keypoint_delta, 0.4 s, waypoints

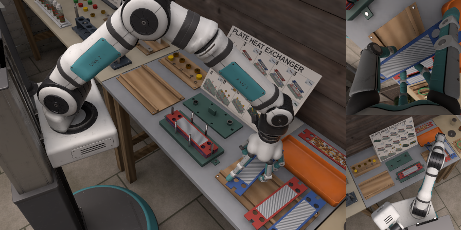R 282 787 553, 0 100 0, 69 0 -72, 59, tips 0 -38 147, 106 -35 135, 22 30 147, -22 30 147, -102 -33 139. Base. Camera 886, 1 71 70, 100 -2 0

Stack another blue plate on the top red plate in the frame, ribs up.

R437484565494500465505500537t500506499i500500500m499497499r501496499l496499497 B500500500
